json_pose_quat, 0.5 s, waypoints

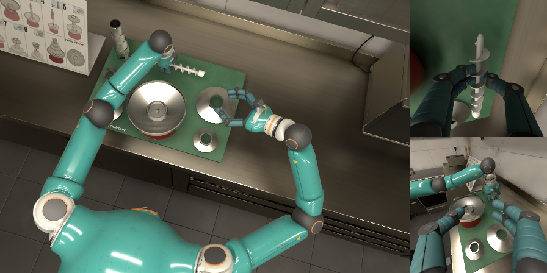R 529 -125 1175, 30 89 -34, 95 -32 0, 49, tips 0 -34 146, 12 33 146, -12 33 146. L 725 127 944, 26 -1 -97, 96 5 26, 3, tips 0 10 145, 12 -10 146, -12 -11 146. Base. Camera 84 -125 2090, 33 3 -94, 30 -95 8
{"right": {"position": [0.529, -0.125, 1.175], "rotation": [0.337, -0.665, -0.478, -0.465], "gripper": 0.049, "thumb": [0.000, -0.034, 0.146], "index": [0.012, 0.033, 0.146], "middle": [-0.012, 0.033, 0.146]}, "left": {"position": [0.725, 0.127, 0.944], "rotation": [0.098, 0.682, 0.720, 0.087], "gripper": 0.003, "thumb": [0.000, 0.010, 0.145], "index": [0.012, -0.010, 0.146], "middle": [-0.012, -0.011, 0.146]}, "base": [0.000, 0.000, 0.000]}

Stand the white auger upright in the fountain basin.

{"right": {"gripper": 0.050}, "left": {"position": [0.721, 0.138, 1.023], "rotation": [0.123, 0.788, 0.538, 0.272], "gripper": 0.000, "thumb": [0.000, -0.013, 0.132], "index": [0.012, 0.009, 0.137], "middle": [-0.012, 0.009, 0.137]}}
